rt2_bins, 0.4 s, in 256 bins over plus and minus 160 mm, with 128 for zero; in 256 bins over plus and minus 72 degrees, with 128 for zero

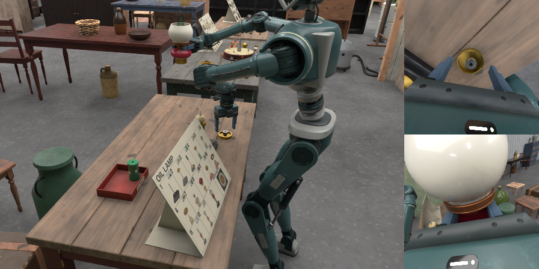R 657 -81 401, 27 96 -1, 96 -27 1, 53. L 356 -13 47, 0 0 -100, -65 -76 0, 84. Base. Camera -212 1355 805, 40 -78 -48, -89 -46 1

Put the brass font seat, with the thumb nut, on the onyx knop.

0 128 128 128 128 128 128 139 124 132 103 128 128 128 61 128 128 128
